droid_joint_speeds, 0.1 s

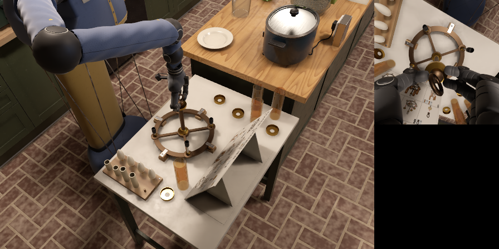R joints 106 38 -119 122 -67 0 67, 632 -173 225, 1 0 -100, -25 97 0, 29, tips 0 -26 159, 15 25 161, -15 25 160. Torso joints 836. Base. Camera 1180 -1000 1255, -34 54 -77, 88 46 -7

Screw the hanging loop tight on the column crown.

[0.02, -0.01, -0.02, 0.02, 0.01, -0.02, -1.74, 0.81, 0.000, 0.000, 0.000, 0.000, 0.000, 0.000, 0.000, 0.000, 0.000, 0.003, 0.000, 0.000, 0.00]
